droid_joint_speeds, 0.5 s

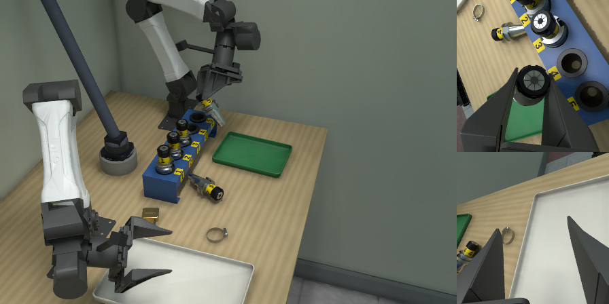R joints -60 -21 156 44 21 116, 292 -356 124, 81 46 -35, 31 -86 -40, 75. L joints 10 -28 126 70 50 55, 195 138 181, 5 -66 -75, -63 56 -53, 33. Camera 577 -950 851, -22 77 -60, 96 28 2

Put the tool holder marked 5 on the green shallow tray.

[0.00, 0.00, 0.00, 0.00, 0.00, 0.00, 0.00, 0.03, 0.08, -0.01, -0.23, 0.15, -0.53, 0.69]
